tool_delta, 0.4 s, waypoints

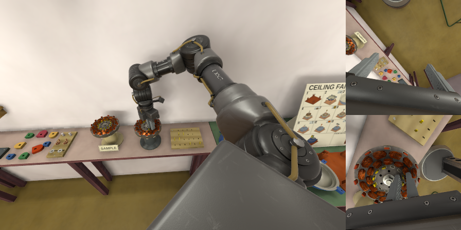R -115 530 477, 8 99 -7, 75 -11 -66, 14. L -554 194 110, 0 100 0, -69 0 -72, 110. Base. Head -46 43. Camera 692, 0 68 73, 100 0 0

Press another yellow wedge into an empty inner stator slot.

R503506486499501499500 L500500500 B500500500
